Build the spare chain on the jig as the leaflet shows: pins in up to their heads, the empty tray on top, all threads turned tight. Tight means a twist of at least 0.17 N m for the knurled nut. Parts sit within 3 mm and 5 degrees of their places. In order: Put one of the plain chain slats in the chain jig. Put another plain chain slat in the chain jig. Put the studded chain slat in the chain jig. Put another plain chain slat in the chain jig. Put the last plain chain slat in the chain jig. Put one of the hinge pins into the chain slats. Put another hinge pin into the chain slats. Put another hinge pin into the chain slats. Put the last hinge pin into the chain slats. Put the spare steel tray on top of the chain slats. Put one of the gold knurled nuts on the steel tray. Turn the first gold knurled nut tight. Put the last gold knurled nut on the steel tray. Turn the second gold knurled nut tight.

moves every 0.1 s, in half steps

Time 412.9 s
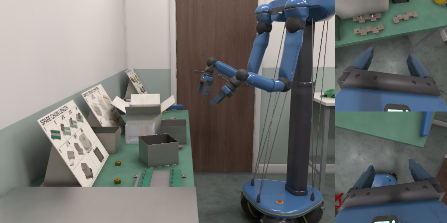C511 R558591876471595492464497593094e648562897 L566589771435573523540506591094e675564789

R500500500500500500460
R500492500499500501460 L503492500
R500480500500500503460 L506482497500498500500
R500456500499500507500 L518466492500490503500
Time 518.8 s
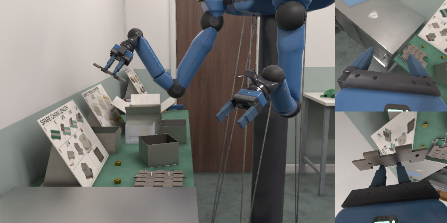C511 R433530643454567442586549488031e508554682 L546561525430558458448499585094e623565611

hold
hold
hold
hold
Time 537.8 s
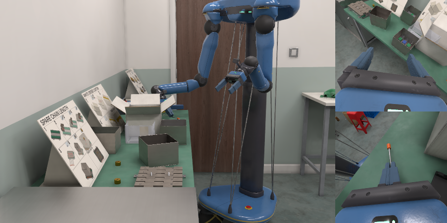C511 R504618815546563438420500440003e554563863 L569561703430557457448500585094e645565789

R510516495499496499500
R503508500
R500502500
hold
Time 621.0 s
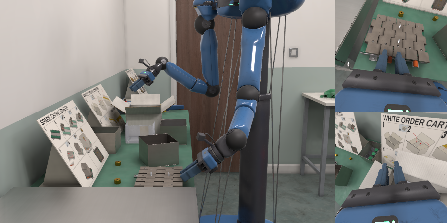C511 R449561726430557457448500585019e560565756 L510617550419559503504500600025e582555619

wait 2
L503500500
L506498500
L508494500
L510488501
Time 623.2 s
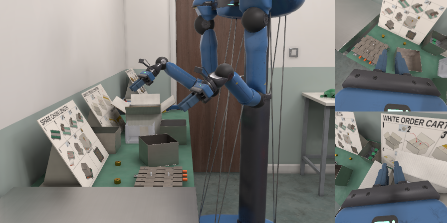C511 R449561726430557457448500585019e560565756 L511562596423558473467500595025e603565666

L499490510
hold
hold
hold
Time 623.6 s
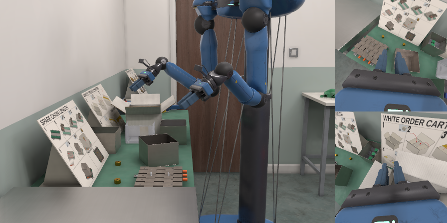C511 R449561726430557457448500585019e560565756 L511561597423557472466500594025e603565666

hold
B498498501
B495495502
L500498503 B491491503
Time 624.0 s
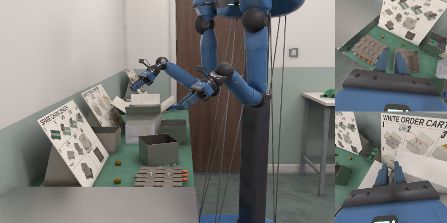C511 R449561727430558457447500585019e560565757 L512561598423557472466500594025e604565668

B487488504
B484485505
L503496506 B481482506
B478478508
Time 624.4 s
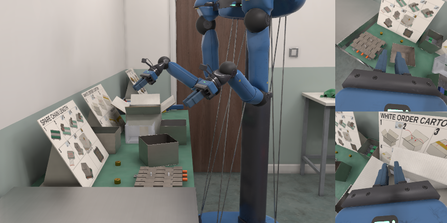C511 R453561735431557456446500584019e563565766 L517561608423557471464500593025e608565677

B475476509
B472473510
B470471511
B468469511
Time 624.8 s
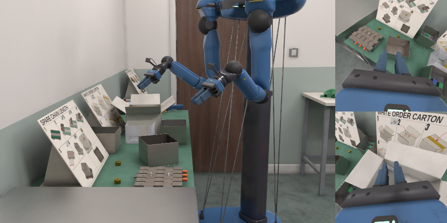C511 R457561745432557454443500582019e567565781 L526561620424557469462500592025e615565693

B466467511
B464465512
B464464513
B463464514
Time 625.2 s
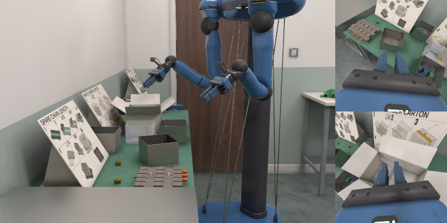C511 R465561763434557451440500580019e572565801 L538561641426557465458500591025e623565715

B462463514
B462463513
B463464513
B463464513
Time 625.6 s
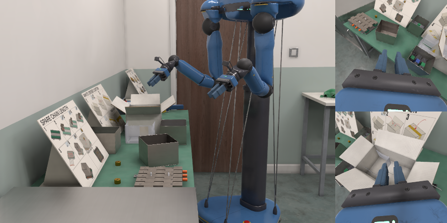C511 R471561780437557448437500577019e577565822 L549561661427557462454500589025e631565739

B464465513
B465466512
B466468511
B469470511
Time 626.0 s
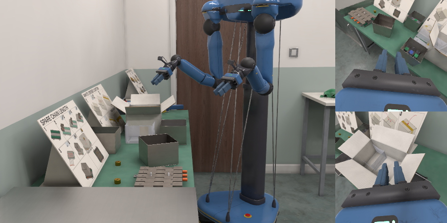C511 R476561796439557446434500575019e580565842 L559561680429557459451500587025e638565761

B471472511
B473474510
B476477508
B479479507
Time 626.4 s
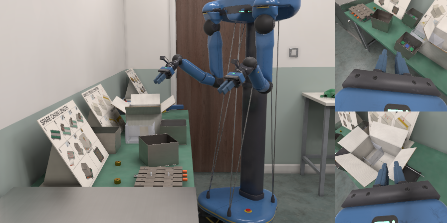C511 R479561808440557444432500573019e582565858 L565561695430557457448500586025e642565778

B482482506
B485486505
B489490504
B493493503
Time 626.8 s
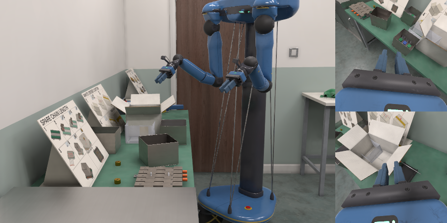C511 R480561814441557443431500572019e583565867 L568561702430557456447500585025e644565788

B496496501
hold
hold
hold
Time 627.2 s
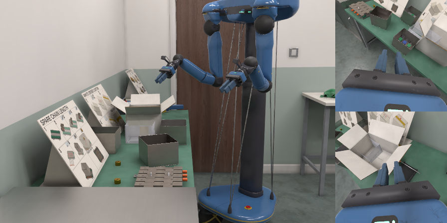C511 R481561815441557443431500572019e583565868 L569561703430557456447500585025e645565790

hold
hold
R500510508501496499500
R499524518504492498500
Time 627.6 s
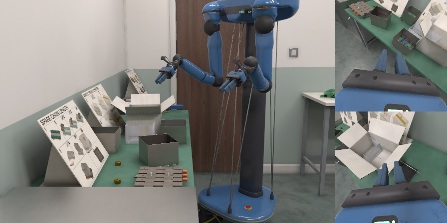C511 R481562815442558443430500571019e583565868 L569561703430557456447500585025e645565790

R495544534506486497500
R492564544507480496500
R479578546508476497500
R463586539508472497500
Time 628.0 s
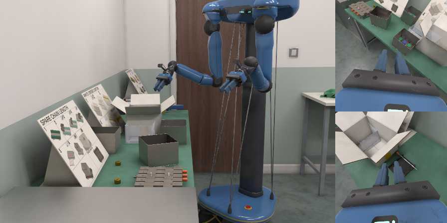C511 R477577825454563437418498558019e582565866 L569561703430557456447500585025e645565790

R443586526507470496500
R428582509507468496500
R418574494506468497500
R413566484503470497500
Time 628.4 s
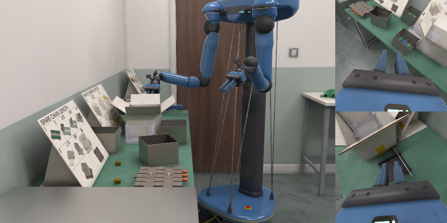C511 R461595826472566430407499536019e560564865 L569561703430557456447500585025e645565790

R417554477501472499500
R424544473501474499500
R431538474500476500500
R443534476500480500500
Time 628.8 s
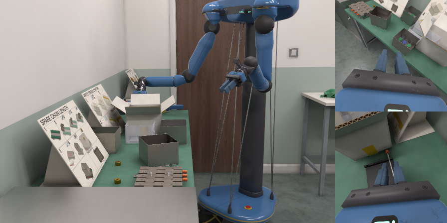C511 R444605821488565425401500516019e533556865 L569561703430557456447500585025e645565790

R450530478500482500500
R460530479500484500500
R475530482499488499500
R493526488497492500500
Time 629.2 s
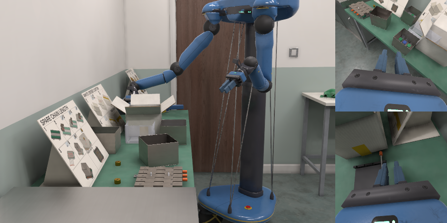C511 R436611816497564423400500505019e513543864 L568561703430557456447500585025e645565790

R507516496500496500500
R511508500
R508502500501500501500
hold
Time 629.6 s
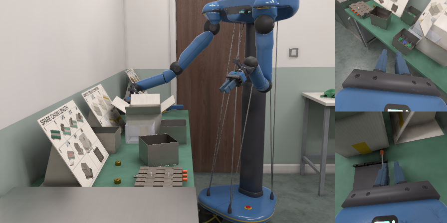C511 R438613816497564424400500504019e513543863 L569561703430557456447500585025e645565790

hold
hold
hold
R506504500
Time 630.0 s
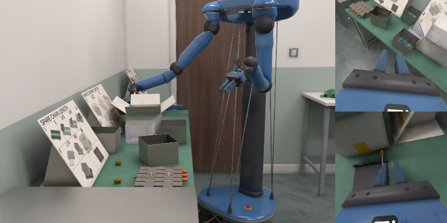C511 R438613816497564424400500504019e513543863 L569561703430557456447500585025e645565790

R514506500
R525512499500502500500
R534518499
R531522499499502499500
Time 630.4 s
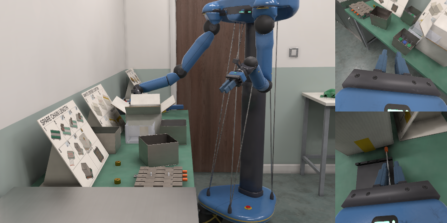C511 R443616816496565424400500505019e519548863 L569561703430557456447500585025e645565790

R523522499
R511518500
R506512500
hold
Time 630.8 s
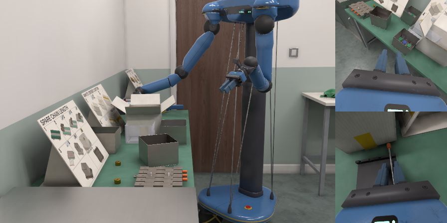C511 R446620816496564423400500505019e521549863 L569561703430557456447500585025e645565790

hold
R500500500500500500481
hold
hold
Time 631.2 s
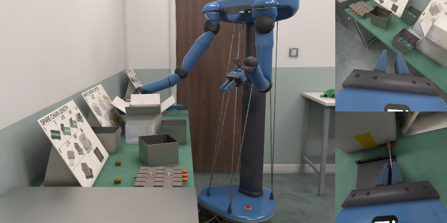C511 R446620816496564423400500505005e521549863 L569561703430557456447500585025e645565790

hold
hold
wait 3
R497492500
R492486500
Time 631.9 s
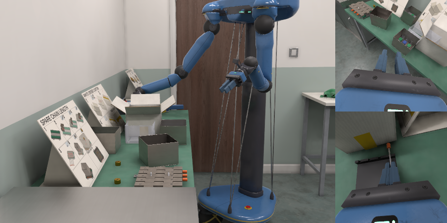C511 R446620816496564423400501505003e521549863 L569561703430557456447500585025e645565790

R480478501
R469470501
R463466504
R472468509501496501500
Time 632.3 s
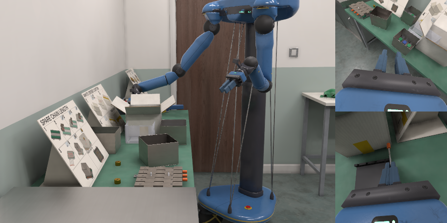C511 R441615816496564423400500505003e516545863 L569561703430557456447500585025e645565790

R505470515504488501500
R543470521504482501500
R583470528503478500500
R610470535503472500500
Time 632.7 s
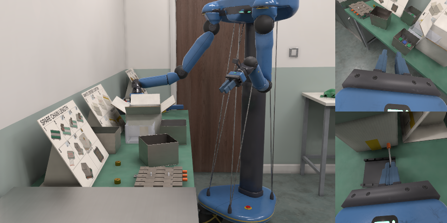C511 R445608820503566425400499495003e524551865 L568561703431557456447500585025e645565790

R623472533501470499500
R624476528501468499500
R625484521500468497500
R623492511498468496500
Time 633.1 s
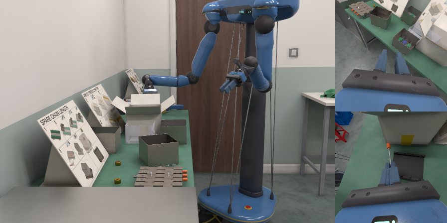C511 R475602827521568430404500471003e543560866 L569561703430557456447500585025e645565790

R616506493497472500500
R604522477496474502500
R585542462494472497500
R565556451494468492500
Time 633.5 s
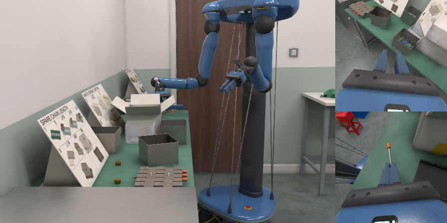C511 R498607823536566434413499451003e557564864 L569561703430557456447500585025e645565790

R542560455496474493500
R523556467496484496500
R511540483
R504522496
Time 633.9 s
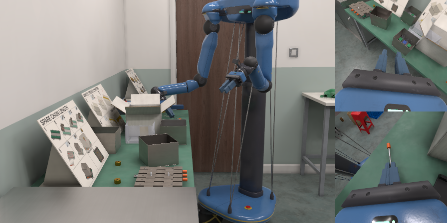C511 R505619815548562438421501439003e554563862 L568561703431557456447500585025e645565790

R503508500
hold
hold
R497500500
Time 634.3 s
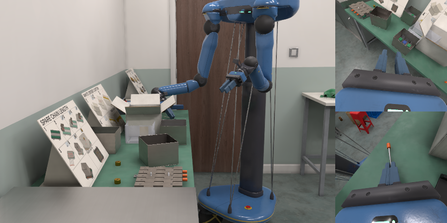C511 R505620815548562438420501439003e554563862 L569561703430557456447500585025e645565790

hold
hold
R500502500
R500504500
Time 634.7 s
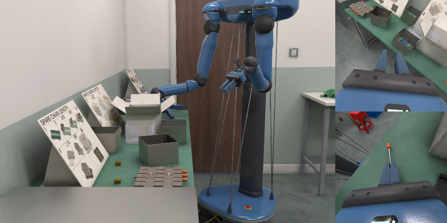C511 R505620815548562438420501439003e553563862 L569561703430557456447500585025e645565790

R500506500500498500500
R499510501
R499510501
R500506500
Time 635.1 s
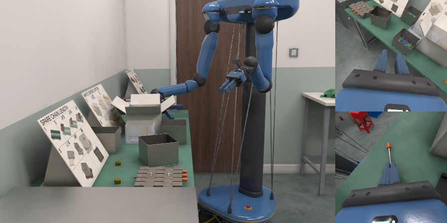C511 R504622815548562438421501439003e552563862 L569561703430557456447500585025e645565790

hold
R501500501
hold
hold
R500500500500500500516 L495506511500504497500
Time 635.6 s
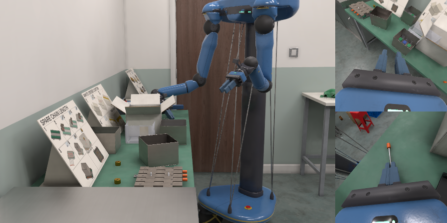C511 R505623815548562438421501439003e552563862 L569561703430557456447500585025e645565790

R500498500 L485512525501510493500
R500488500 L472524548501518487500
R500476500 L463534569502526483500
R500458500 L453542585504534481500
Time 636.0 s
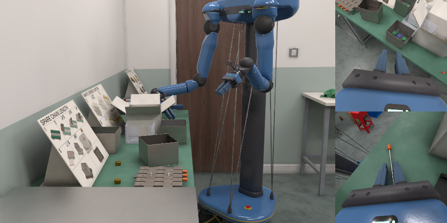C511 R504621815548563439421501439019e553563862 L564565711431562464456503590025e647564790

R500438500499500501500 L447548598504540481500
R499420499499508507500 L445550602505542483500
R496410499498516511500 L445550602505544486500
R493410499499520513500 L445548602505546489500
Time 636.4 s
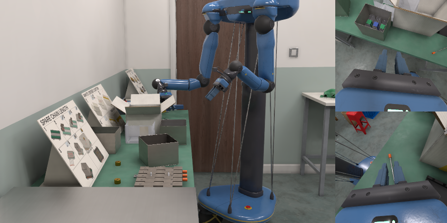C511 R504603815541565435417496444019e559564863 L551577735433574489490505599025e648565787

R490414496500524511500 L445548602505546491500
R486428498507528504500 L444546601507546496500
R479440499514534497500 L443546602507546498500
R473452499518540492500 L444546604507546501500
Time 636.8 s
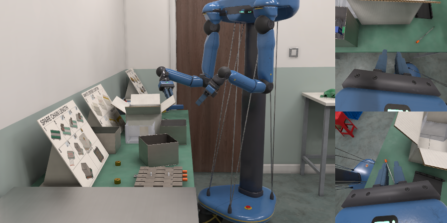C511 R501587815523570433407495463019e564565864 L539588758438577515524501597025e644565783

R469458501518546492500 L443544602509546505500
R465458500513554498500 L444544601510546507500
R465458500506562505500 L447542601510546510500
R466456498497564509500 L447542601510544515500
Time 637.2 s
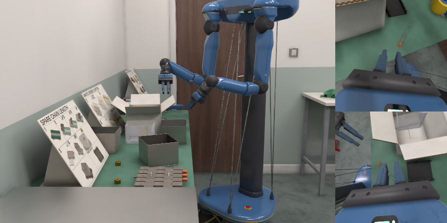C511 R493578815497577436400499503019e567565864 L526598781444572541557497582025e635565779

R466454498492564509500 L449542598512540517500
R463454501485564510500 L456540582510534515500
R463454501479562511500 L464536562509526514500
R467456500475554509500 L477526539505516510500
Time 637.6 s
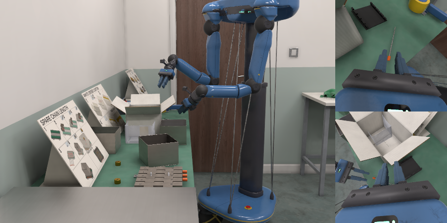C511 R485567815461569439414495551019e577565866 L517608800450563560576499564025e624564778

R475462501475544509500 L488518519503508506500
R483472501482530508500 L495508506
R492482500489518506500
R496492499494508503500
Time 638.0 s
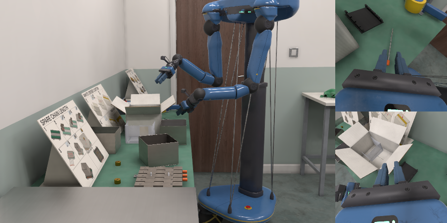C511 R481561815442558442429500571019e582565868 L515610802451561563579500562025e622564778

hold
hold
L500500500
R501500501
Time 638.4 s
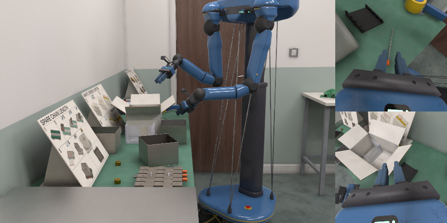C511 R480561815441557442430500571019e583565868 L515610802451561563579500562025e622564778

hold
L500504500
L500510500
L500520500500502500500
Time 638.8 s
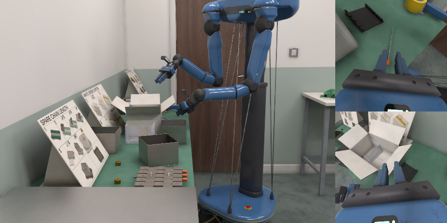C511 R481561815441557442430500571019e583565868 L515611802451561563579500562025e622564778

L500532500
L499538499
L499536499
L500528500
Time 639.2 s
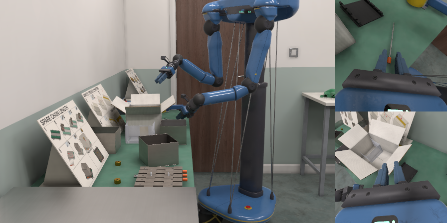C511 R480561815442557442430500571019e583565868 L515619802452561563579500561025e619563777

L500518500
L500508500
hold
hold
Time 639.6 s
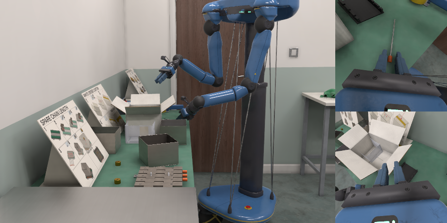C511 R480561815442557442430500571019e583565868 L515622802452561563579500561025e619563777

L501500501499500501475
hold
hold
hold
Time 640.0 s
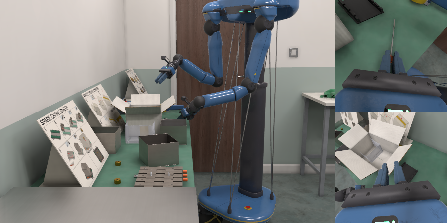C511 R480561815442557442430500571019e583565868 L515622802451561563579501561011e619563777

hold
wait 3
L500492500
L500480500
L501464499
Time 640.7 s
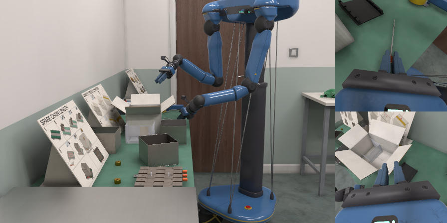C511 R480561815442557442430500571019e583565868 L515620802451561563579501561011e620563777

L500448500
L500430500
L500412500
L500398500
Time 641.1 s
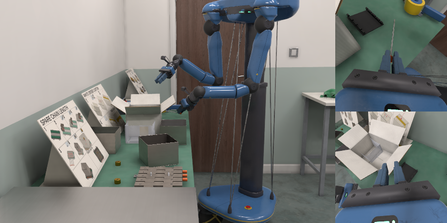C511 R480561815442557442430500571019e583565868 L515604802451561562579501561011e622564778

L500390500
L499382501503502500500
L497382500
L499392499
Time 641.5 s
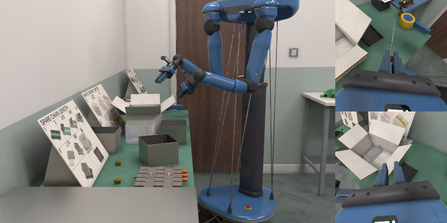C511 R480561815442557442430500571019e583565868 L515582802451560563579500561011e620563777

L500408500
L499434501500500500500
L499460501
L500482500
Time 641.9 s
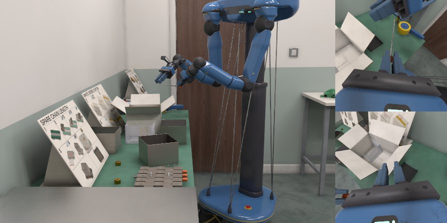C511 R480561815442557442430500571019e583565868 L515564802451561563579500561011e615562776

L500494500
hold
hold
hold
B503504498
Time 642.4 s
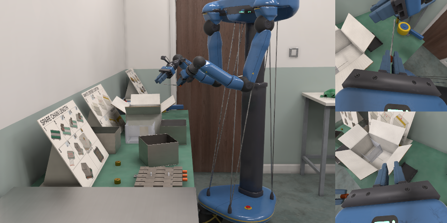C511 R480561815442557442430500571019e583565868 L515563802451560563579500561011e614562776

B507510494
B511517489
B516523485
B521530482
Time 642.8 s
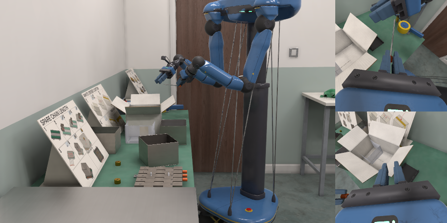C511 R480561810439557445433500574019e584565861 L514563796454561565582500558011e613562768

B525536478
R498500496 B529541474
B532544471
B535548469
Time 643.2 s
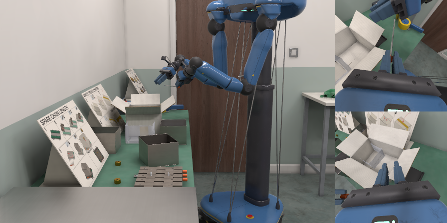C511 R480561800436557449438500578019e587565842 L513563784459561568586500552011e609562747

B537551468
B539553466
B539554465
B540555465
